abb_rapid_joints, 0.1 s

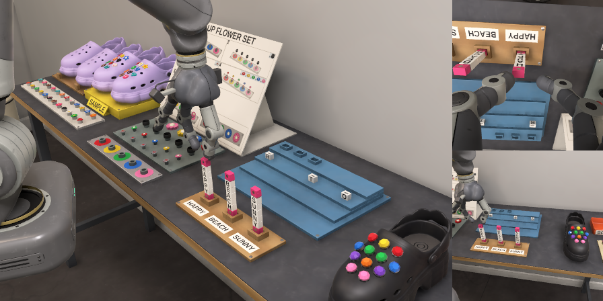R joints 11 6 33 124 -20 60 -104, 437 143 138, 0 0 -100, -39 92 0, 28, tips 0 -30 178, 30 124 157, 0 22 178, -30 124 157. Torso joints 692. Base. Camera 277 -920 666, 18 87 -45, 97 -23 -7
MoveAbsJ [11.0,5.8,33.3,124.1,-20.4,59.7,-103.8], vmax, fine, tool0;
g_MoveTo 28.4;
Set_thumb [0.0,-29.6,178.2];
Set_index [30.3,124.3,157.2];
Set_middle [0.0,22.1,178.3];
Set_ring [-30.3,124.4,157.0];
Set_torso [691.8];
Set_base [0.0,0.0,0.0];

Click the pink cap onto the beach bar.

MoveAbsJ [14.5,5.5,30.9,123.0,-19.8,61.2,-110.7], vmax, fine, tool0;
g_MoveTo 25.3;
Set_thumb [0.0,-25.6,176.2];
Set_index [30.3,124.5,157.4];
Set_middle [0.0,22.4,177.7];
Set_ring [-30.3,124.4,157.6];
Set_base [-0.1,0.0,0.0];
